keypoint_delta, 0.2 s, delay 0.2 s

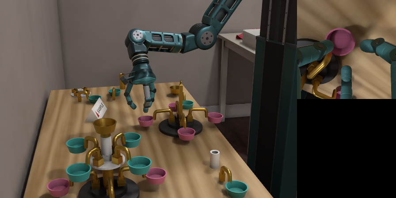R -30 504 1329, 0 100 0, -32 0 95, 47, tips 0 -31 152, 28 16 152, -28 16 153. Base. Camera 598, -1 34 94, 100 2 0

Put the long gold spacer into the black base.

R485477519487501506512501494t500502500i498499500m502499500 B500500500
